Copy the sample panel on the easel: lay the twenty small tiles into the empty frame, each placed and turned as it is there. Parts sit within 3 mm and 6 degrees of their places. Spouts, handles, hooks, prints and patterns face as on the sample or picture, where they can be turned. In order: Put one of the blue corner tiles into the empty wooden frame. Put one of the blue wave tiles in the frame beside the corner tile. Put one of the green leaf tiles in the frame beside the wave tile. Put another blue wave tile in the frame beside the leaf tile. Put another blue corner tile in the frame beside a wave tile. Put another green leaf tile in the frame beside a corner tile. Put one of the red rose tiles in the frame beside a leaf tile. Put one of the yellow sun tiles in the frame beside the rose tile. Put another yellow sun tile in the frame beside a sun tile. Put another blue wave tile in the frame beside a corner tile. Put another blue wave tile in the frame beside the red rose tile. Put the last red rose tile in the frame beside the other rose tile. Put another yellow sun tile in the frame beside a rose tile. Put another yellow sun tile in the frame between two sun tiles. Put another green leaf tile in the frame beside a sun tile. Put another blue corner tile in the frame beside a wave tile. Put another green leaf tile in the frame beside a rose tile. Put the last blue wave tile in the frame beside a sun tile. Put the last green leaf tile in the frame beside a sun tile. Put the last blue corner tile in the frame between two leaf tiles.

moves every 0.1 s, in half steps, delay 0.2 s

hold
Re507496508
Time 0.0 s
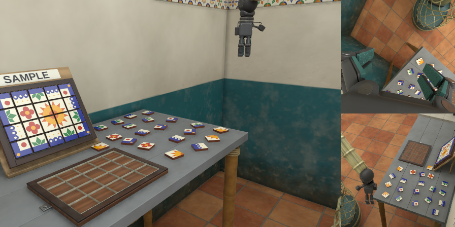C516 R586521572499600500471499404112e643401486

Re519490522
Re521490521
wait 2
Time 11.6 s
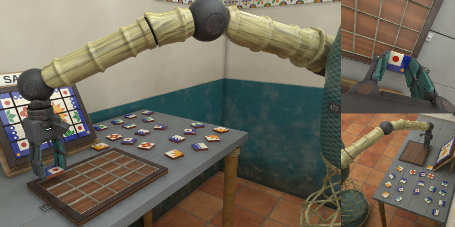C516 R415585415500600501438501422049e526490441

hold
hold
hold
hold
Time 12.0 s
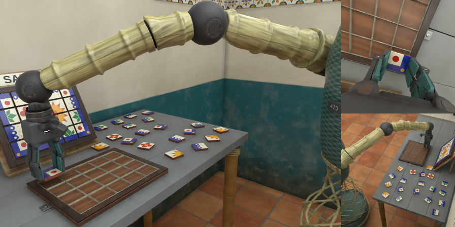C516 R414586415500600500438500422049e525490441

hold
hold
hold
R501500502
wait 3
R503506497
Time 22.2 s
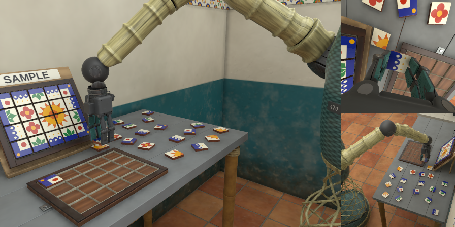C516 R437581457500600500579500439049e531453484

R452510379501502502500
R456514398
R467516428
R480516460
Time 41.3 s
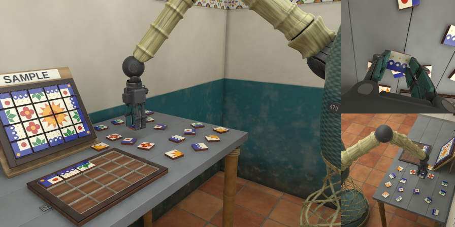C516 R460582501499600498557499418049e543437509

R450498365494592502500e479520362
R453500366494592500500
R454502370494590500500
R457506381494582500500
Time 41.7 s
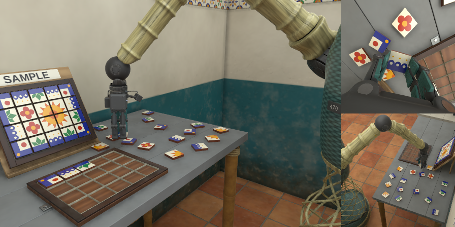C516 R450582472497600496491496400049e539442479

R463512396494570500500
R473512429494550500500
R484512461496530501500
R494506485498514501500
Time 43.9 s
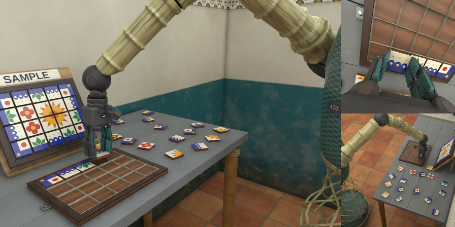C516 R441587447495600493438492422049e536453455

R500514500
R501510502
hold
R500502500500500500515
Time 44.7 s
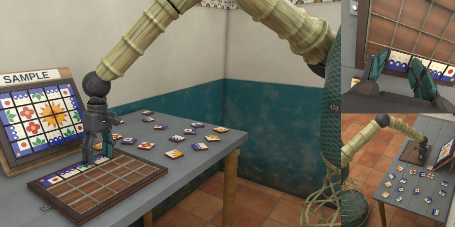C516 R440591448495600493438492422065e534455456

hold
R502492499
R502484501
R507474510
R514470527500498500500
R526468555500494500500
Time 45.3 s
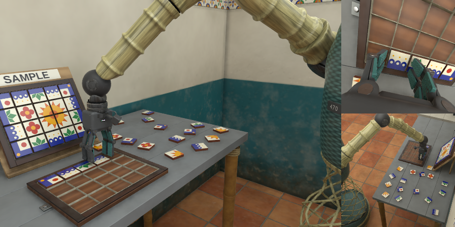C516 R441588448495600493438492422065e536453456

R542470581502490499500
R553480603504488499500
R558490614504488499500
R559496618503488497500
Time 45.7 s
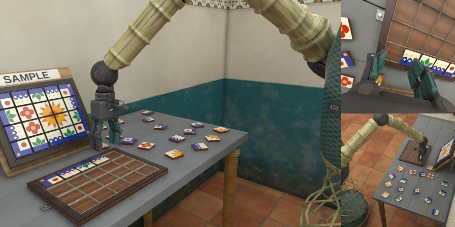C516 R447582462495600494442492419065e540442466

R559498618503486497500
R561500618503486497500
R561500618503488497500
R559500618503488497500
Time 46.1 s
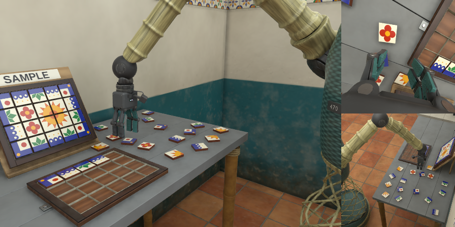C516 R460581487496600496451494413065e544434484

R559500618505486496500
R559502618506486498500
R559504616504488499500
R554514605503488497500
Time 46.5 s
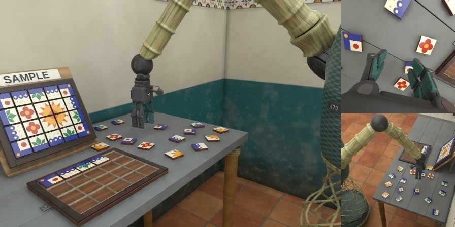C516 R474582513498600498460497409065e549430502

R547524590503490497500
R531528564503494497500
R519524536502496499500
R508516514502498499500
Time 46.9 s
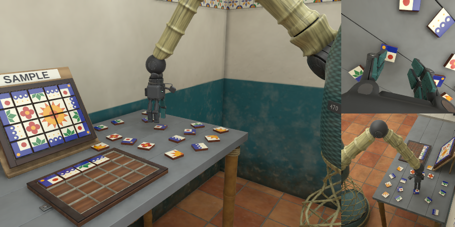C516 R485586535499600499467499406065e552430516

R503510503
hold
hold
hold
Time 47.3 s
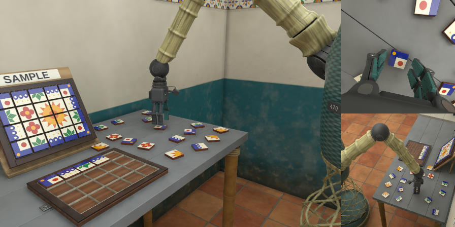C516 R487589539500600500468500405065e551432518

hold
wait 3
R501498498
hold
R499500498
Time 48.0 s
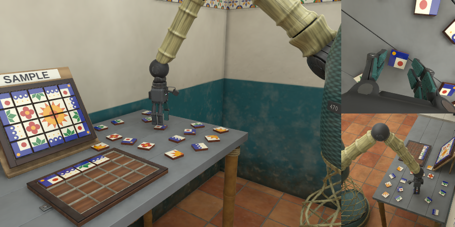C516 R486589538500600500468500405065e551432517

R499500498
hold
R500500500
R500506500
R500516500
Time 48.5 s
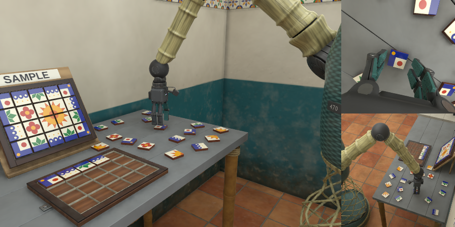C516 R486589538500600500468500405065e550432517

R500522500500498500500
R500522500
R500516500
R500510500
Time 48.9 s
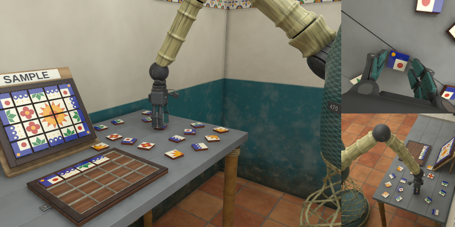C516 R486593538500600500469500405065e548434518

R500504500
R500502500
R500500500500500500478
hold
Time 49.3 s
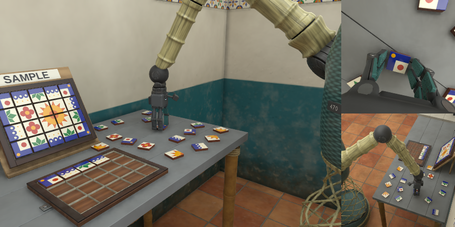C516 R486595539500600500469500405065e547436519

hold
hold
R501500498
hold
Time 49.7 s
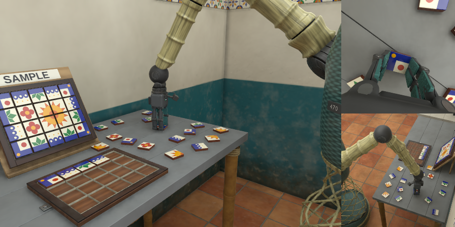C516 R486595538500600500469500405049e547436519

R501498498500500500492
R500498500
hold
R500500500
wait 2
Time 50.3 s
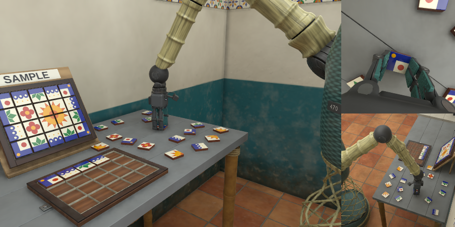C516 R486595538500600500469500405049e547436519

R501488498
R499476496
R496464487500494500500
R490456472500488500500
R475454443500476500500
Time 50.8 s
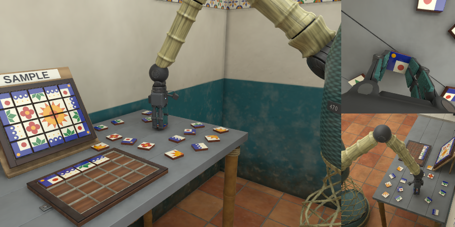C516 R486592538500600500470500405049e549433518

R461458416500464500500
R450472394500454500500
R444486381500450500500
R445496376500448500500
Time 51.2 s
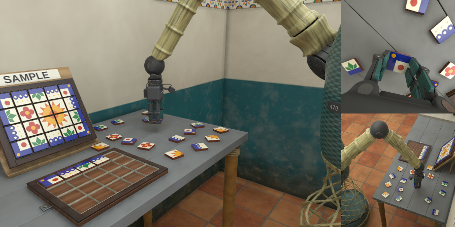C516 R479583524500600500491500400049e551429510

R443500375498446501500
R443498375498446501500
R443500377498446501500
R443502377498448501500
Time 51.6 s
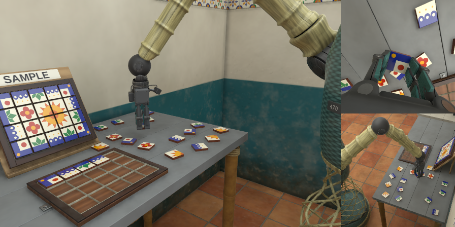C516 R467582497501600500530500405049e545434500

R444504379499448502500
R449508388499452502500
R457512404500460500500
R470516434498472501500
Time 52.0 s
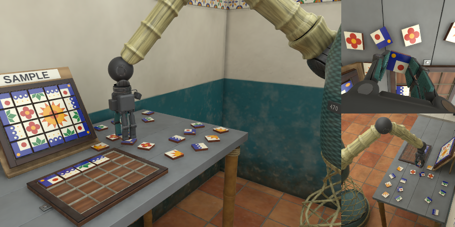C516 R455582470500600500565500424049e538442490

R482516461498482501500
R493510483
R499504496
hold
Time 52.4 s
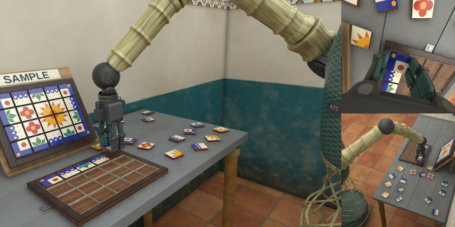C516 R449586458501600500578500438049e534448487

hold
hold
hold
hold
hold
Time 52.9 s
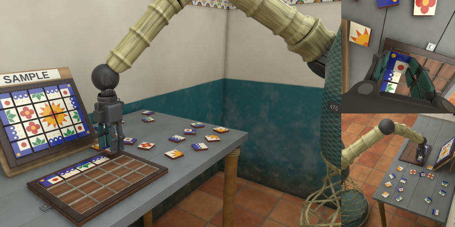C516 R449586457500600500578500438049e534448487

hold
R501500502
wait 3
R500506500
R500514500
R499520498
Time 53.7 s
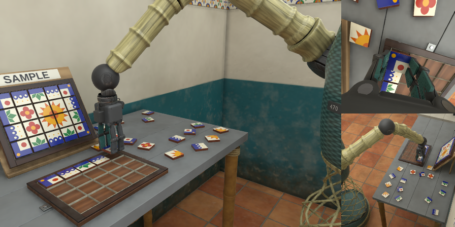C516 R449587458500600500578500438049e533449487

R499520498501500502500
R500516500
R502510499
hold
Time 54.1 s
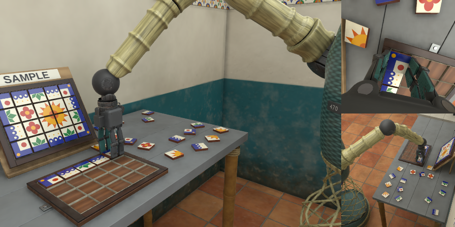C516 R449591458500600500578500438049e532451486

R500502500500500500515
hold
hold
hold
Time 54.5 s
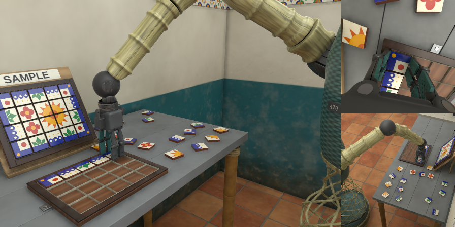C516 R449592458500600500578500438064e532451486

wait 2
R500492500
R501482502
R497472511500508500500
R491466528500516500500
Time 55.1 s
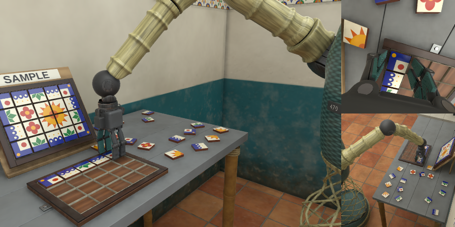C516 R449590458500600500578500438065e532450486

R481466558500532500500
R475470586500550500500
R474480612500562500500
R476490626500568500500
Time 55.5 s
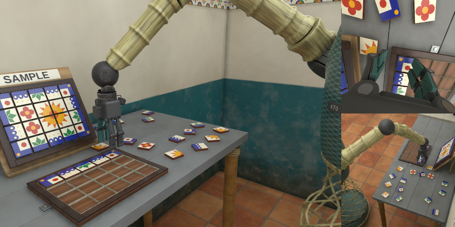C516 R445583470500600500561500421065e534447490

R475498630500572500500
R473500629500572500500
R466500627502572499500
R457500623502572499500
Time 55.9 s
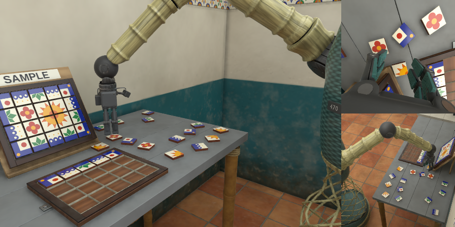C516 R440582498500600499512499401065e534449498

R445502618502572501500
R433506613502572501500
R430514595501566502500
R433524576501556502500
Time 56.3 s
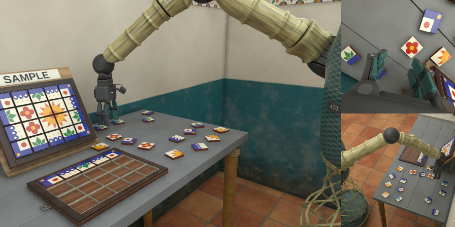C516 R428582524500600500458500409065e528460504

R451526552502538501500
R470524527502522501500
R488516508501510502500
R496508501
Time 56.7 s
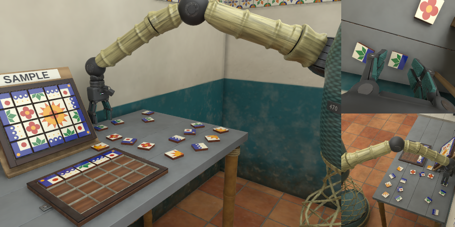C516 R417588537501600500432500426065e521477508

hold
hold
R501498498
hold
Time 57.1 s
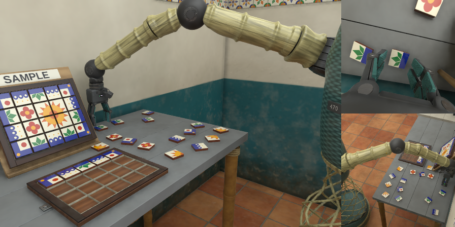C516 R417589537500600500431500427065e521478508

hold
hold
R499508498
R501516498500498500500
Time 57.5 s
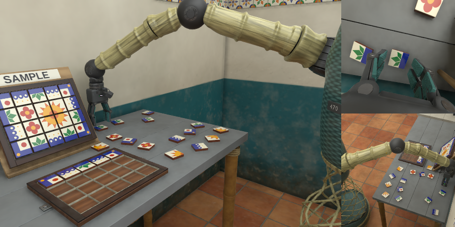C516 R417589537500600500431500427065e521478508

R502520499
R500518500
R500514500
R501510498
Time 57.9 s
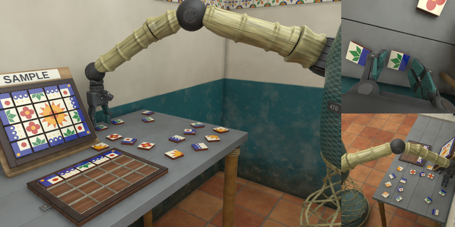C516 R417593537500600500432500427065e520480508

R501506498
hold
R500500500
R500498500500500500478
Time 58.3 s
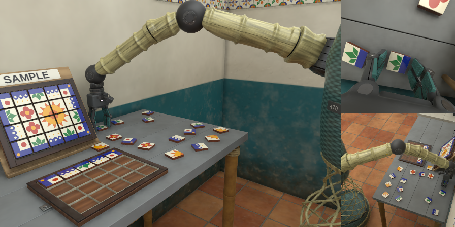C516 R417594537500600500432500427065e520481508

hold
hold
hold
hold
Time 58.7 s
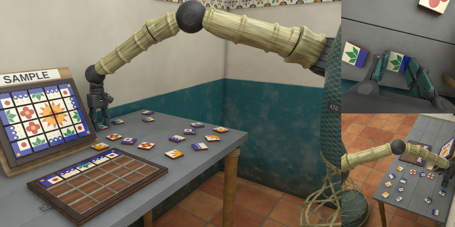C516 R417594537500600500432500427050e520481509

R500500500500500500492
hold
hold
R502488499
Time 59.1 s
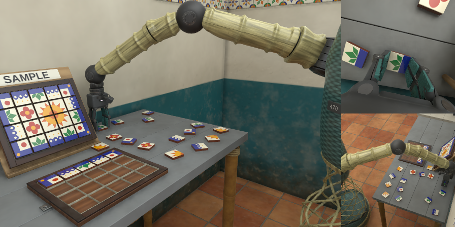C516 R417594537500600500432500427049e520481509

R503476497
R511462488
R526454476
R548450451500498500500
R570456425
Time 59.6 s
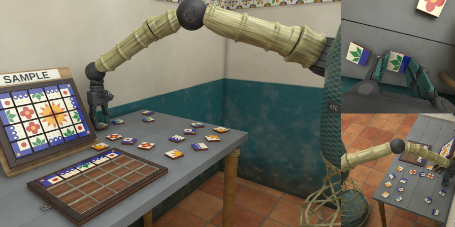C516 R418589535500600500432500427049e522473507

R582470403502498499500
R585484386501498498500
R578494375499496498500
R566498368
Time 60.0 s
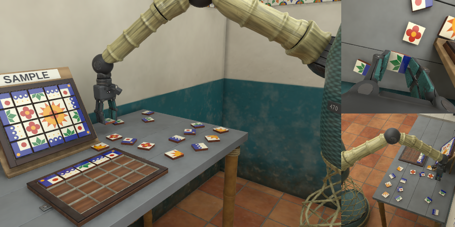C516 R433582518499600500433499426049e531453494

R550500363499498498500
R531500356
R509500354499498498500
R493500354
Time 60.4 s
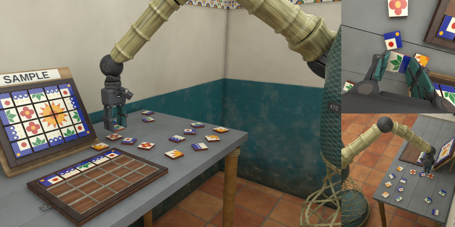C516 R446581490499600500434500425049e537445476

R477500357499498498500
R465500358500498500500
R457500360498496501500
R453500360
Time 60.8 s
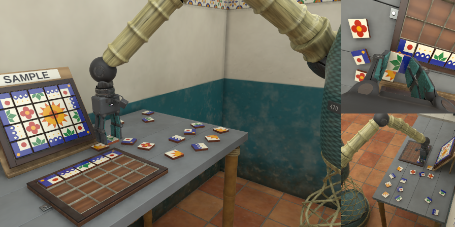C516 R443581458501600501435501424049e537450457

R451502362e482562453
R452506364499498502500e475566472
R456512377e473570479
R465516394498498501500e475572480
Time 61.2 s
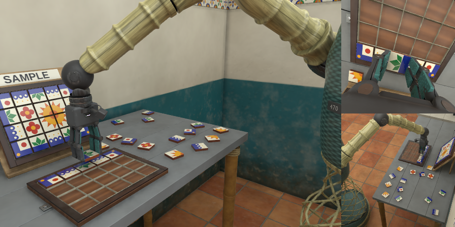C516 R433581428501600501437501423049e533464446

R478518423e481556493
R485516456e486538502
R494510485499500502500
R499504498
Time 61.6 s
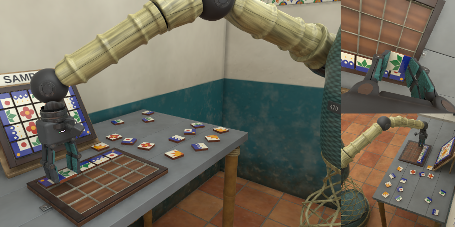C516 R427585407501600500438501422049e529477443

hold
R500500500
hold
hold
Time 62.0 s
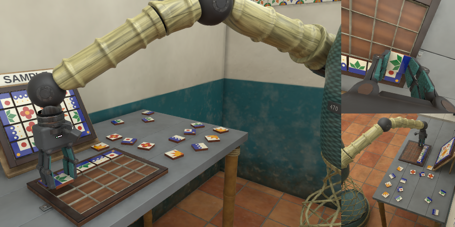C516 R426586406500600500438500422049e529477443

hold
R500506500
R500514500
R500520500
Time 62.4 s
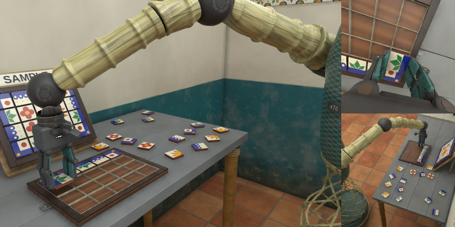C516 R426586406500600500438500422049e529478443

R500518500
R500514500
R502508499
R502504499
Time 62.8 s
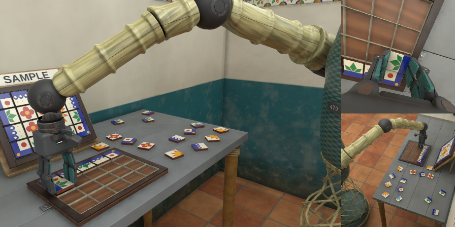C516 R426591406500600500438500422049e528480442

R500502500500500500515
R500500500
hold
hold
